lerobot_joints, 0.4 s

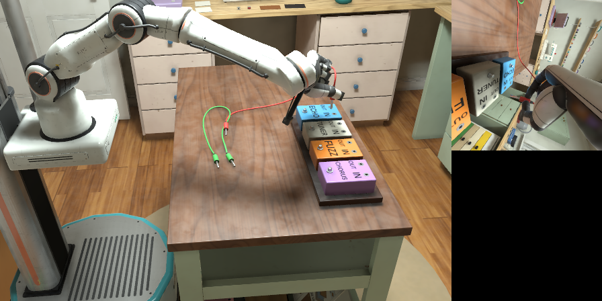R joints 24 53 57 42 89 155, 856 -98 1026, 84 25 -48, -32 94 -8, 0, tips 25 52 154, 26 79 156, 9 64 89, -14 60 80, -31 59 72. Torso joints 495. Camera 492 -1195 1605, 3 82 -57, 100 -6 -3
{"j1.pos": 23.6, "j2.pos": 52.7, "j3.pos": 56.6, "j4.pos": 41.6, "j5.pos": 88.8, "j6.pos": 154.8, "grip.pos": 0, "thumb_x.pos": 25.3, "thumb_y.pos": 51.6, "thumb_z.pos": 154.3, "index_x.pos": 26.0, "index_y.pos": 79.3, "index_z.pos": 156.0, "middle_x.pos": 9.2, "middle_y.pos": 64.0, "middle_z.pos": 88.8, "ring_x.pos": -14.0, "ring_y.pos": 60.2, "ring_z.pos": 79.6, "little_x.pos": -31.0, "little_y.pos": 59.3, "little_z.pos": 72.2, "t1.pos": 495.3}

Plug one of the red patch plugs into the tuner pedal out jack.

{"j1.pos": 23.8, "j2.pos": 57.4, "j3.pos": 54.1, "j4.pos": 50.6, "j5.pos": 84.5, "j6.pos": 155.6, "grip.pos": 0, "thumb_x.pos": 28.1, "thumb_y.pos": 73.5, "thumb_z.pos": 142.9, "index_x.pos": 30.7, "index_y.pos": 58.6, "index_z.pos": 143.9, "middle_x.pos": 9.2, "middle_y.pos": 64.0, "middle_z.pos": 88.8, "ring_x.pos": -14.2, "ring_y.pos": 59.9, "ring_z.pos": 79.8, "little_x.pos": -30.3, "little_y.pos": 58.9, "little_z.pos": 72.1, "t1.pos": 495.4}
